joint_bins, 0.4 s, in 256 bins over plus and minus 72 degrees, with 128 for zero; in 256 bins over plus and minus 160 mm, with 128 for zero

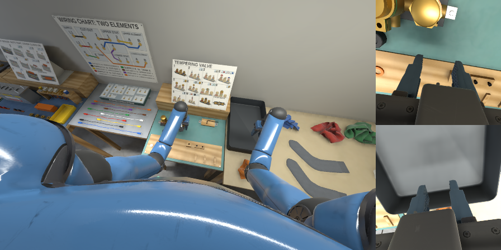R joints 18 20 87 0 -107 -18, 530 -361 142, 0 0 -100, 0 -100 0, 36. L joints -11 13 90 0 -103 11, 508 130 106, 0 0 -100, 0 -100 0, 49. Torso joints 758. Base. Head 11 60. Camera 95 12 882, 49 9 -87, 19 -98 0

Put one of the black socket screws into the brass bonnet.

128 128 128 128 128 128 97 108 120 129 128 135 148 64 128 128 128 128 128 128
